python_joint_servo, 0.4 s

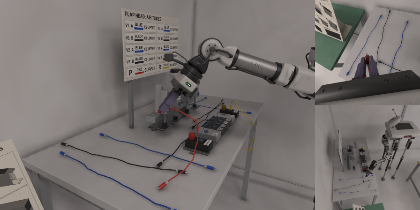R joints -89 89 70 63 106 70 -8, 679 629 1095, 49 36 -79, 58 -81 0, 11. Torso joints 687. Base. Camera 342 1201 1300, 51 -81 -28, -85 -53 1
arm.servo_j([-1.556, 1.550, 1.225, 1.108, 1.845, 1.224, -0.147])
arm.gripper.move(0.011)
torso.move(0.687)
base.move(0.000, 0.000, 0.000)

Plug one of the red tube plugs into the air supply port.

arm.servo_j([-1.518, 1.563, 1.206, 1.019, 1.685, 1.375, 0.171])
arm.gripper.move(0.000)
